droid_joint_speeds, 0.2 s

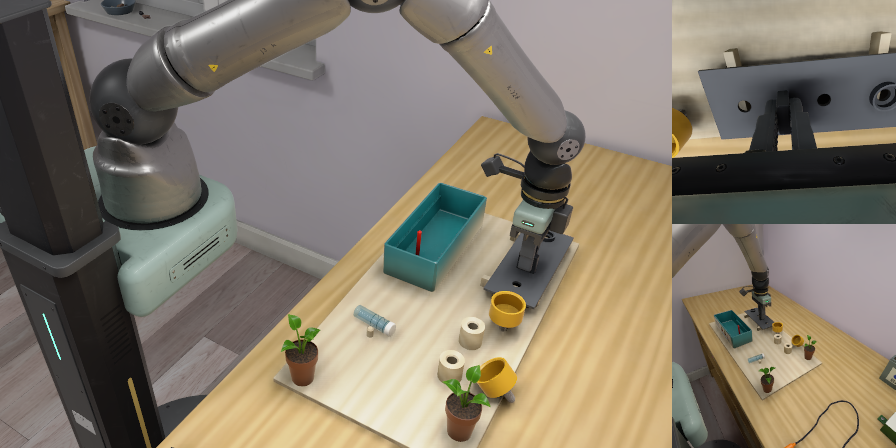R joints 70 54 16 87 -19 42 44, 340 -507 54, 0 0 -100, 100 -1 0, 10. Torso joints 533. Camera -506 -671 722, 68 43 -60, 53 -85 0

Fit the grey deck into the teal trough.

[0.03, -0.13, 0.06, 0.05, 0.00, 0.09, 0.01, 0.94, -0.003]
